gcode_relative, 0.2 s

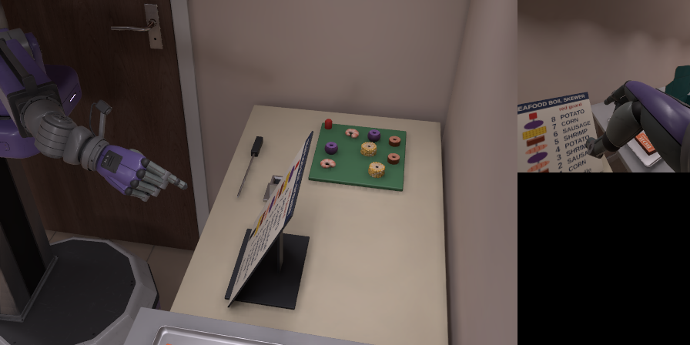R 582 -376 318, 72 29 -63, 61 -71 36, 45, tips 15 4 122, 15 92 122, 6 37 87, -9 32 79, -18 32 71. Base. Camera 891 -1211 1030, -13 77 -63, 99 15 -3

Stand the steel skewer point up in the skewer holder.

G91 G1 X18.9 Y37.2 Z-21.5 A-0.6 B3.9 C4.6 S32.0
M100 (thumb) 0.1 4.7 0.0
M100 (index) 0.2 -6.9 0.2
